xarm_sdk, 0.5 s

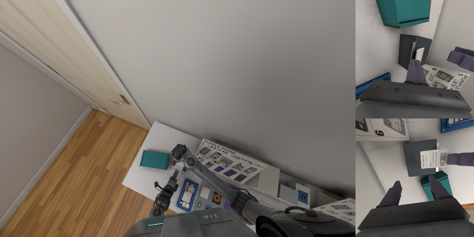R 279 -23 992, 0 0 -100, -86 50 0, 72. L 161 11 931, 64 -42 -64, 53 -36 77, 0. Base. Head -7 69. Camera 216 -7 1863, 36 -4 -93, -12 -99 0
right.set_servo_cartesian([278.6, -22.6, 992.1, -179.9, 0.3, -120.2])
right.set_gripper_position(652)
left.set_servo_cartesian([160.9, 11.0, 931.2, 130.0, -0.2, 56.3])
left.set_gripper_position(3)
base.move(0.0, 0.0, 0.0)
head.move(-7.0, 68.7)

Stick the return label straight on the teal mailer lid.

right.set_servo_cartesian([278.3, -22.3, 992.1, -180.1, 0.3, -120.3])
left.set_servo_cartesian([143.2, 46.2, 982.9, 132.0, -0.2, 49.9])
left.set_gripper_position(0)
base.move(-0.1, 0.4, 0.0)
